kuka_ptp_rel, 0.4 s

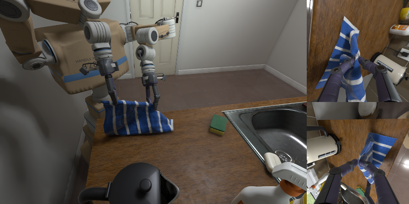R joints 144 5 -118 100 -71 22 33, 452 -153 197, 42 -16 -89, -72 53 -44, 0, tips 0 -7 147, 0 7 148. L joints 105 8 -90 92 -66 -18 -22, 513 -8 114, 55 -35 -76, 78 -12 61, 0, tips 0 8 147, 0 -8 148. Torso joints 466. Camera 850 -376 540, -53 57 -63, 73 69 1

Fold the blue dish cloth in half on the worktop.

R: PTP_REL {A1 -1.08, A2 -0.19, A3 -0.42, A4 -0.23, A5 0.40, A6 -1.02, A7 0.11}
L: PTP_REL {A1 0.23, A2 -0.05, A3 -0.30, A4 -1.47, A5 0.22, A6 1.77, A7 -2.79}
